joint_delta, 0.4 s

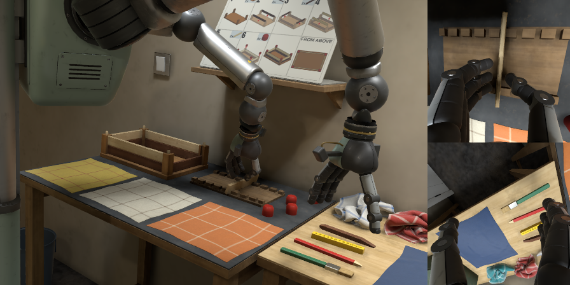R joints -53 133 27 104 -52 16 49, 508 -381 167, 0 0 -100, 0 100 0, 126, tips 0 -75 145, 23 74 147, 0 74 147, -23 74 147. L joints 92 4 -125 74 -74 -7 -85, 602 138 67, 20 36 -91, 41 -87 -26, 19, tips 0 19 145, 23 -18 147, 0 -17 147, -23 -17 147. Torso joints 790. Base. Camera -138 -969 480, 48 85 -24, 88 -47 9

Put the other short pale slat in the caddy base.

L492503496498512495493501t500500500i500500500m500500500r500500500 B500500500
